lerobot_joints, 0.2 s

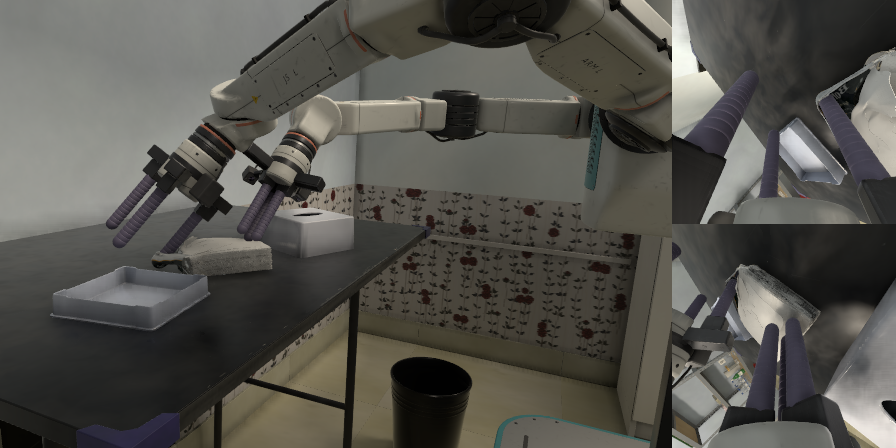R joints 90 -17 83 51 91 53 21, 625 396 793, 13 64 -76, 51 -70 -50, 12. L joints 123 60 41 92 43 75 -14, 712 553 797, 43 47 -77, -40 -67 -63, 81. Torso joints 555. Camera 190 1028 953, 40 -90 -18, -91 -42 4
{"right_j1.pos": 90.3, "right_j2.pos": -16.5, "right_j3.pos": 83.2, "right_j4.pos": 51.4, "right_j5.pos": 90.6, "right_j6.pos": 53.0, "right_j7.pos": 20.8, "right_grip.pos": 10, "left_j1.pos": 123.3, "left_j2.pos": 60.3, "left_j3.pos": 41.3, "left_j4.pos": 92.5, "left_j5.pos": 42.7, "left_j6.pos": 74.6, "left_j7.pos": -14.4, "left_grip.pos": 70, "t1.pos": 555.2}

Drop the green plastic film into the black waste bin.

{"right_j1.pos": 89.2, "right_j2.pos": -17.6, "right_j3.pos": 82.8, "right_j4.pos": 49.3, "right_j5.pos": 91.2, "right_j6.pos": 53.9, "right_j7.pos": 19.3, "right_grip.pos": 12, "left_j1.pos": 122.8, "left_j2.pos": 60.1, "left_j3.pos": 40.6, "left_j4.pos": 92.3, "left_j5.pos": 39.6, "left_j6.pos": 74.4, "left_j7.pos": -11.8, "left_grip.pos": 69, "t1.pos": 554.0}
